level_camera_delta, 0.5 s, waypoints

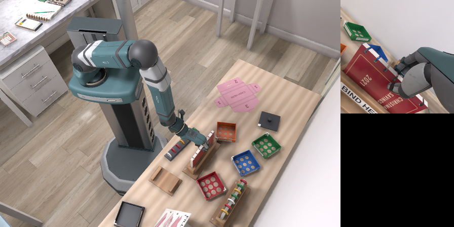R 73 1142 567, 23 97 -8, 83 -24 -50, 10, tips 15 35 124, 23 62 124, 7 59 125. Base. Camera 1285, -6 83 56, 100 7 0

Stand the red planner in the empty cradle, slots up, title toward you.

R501522503499497501490t498520492i500496499m499488495 B500500500
